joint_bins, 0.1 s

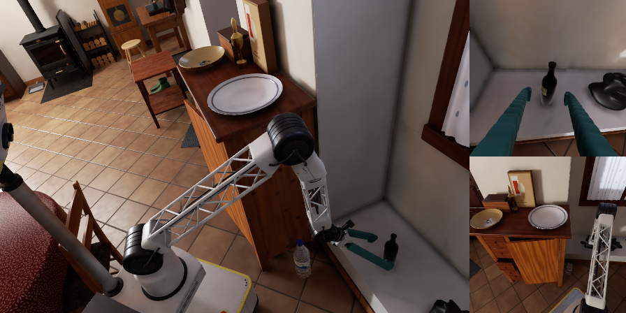R joints 56 57 120 -1 -39 0, 606 -810 373, 38 -56 -73, -82 -57 1, 124. Torso joints 212. Camera -309 -806 1800, 62 45 -64, 42 -88 -21

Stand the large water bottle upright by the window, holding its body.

131 127 134 117 123 128 175 128
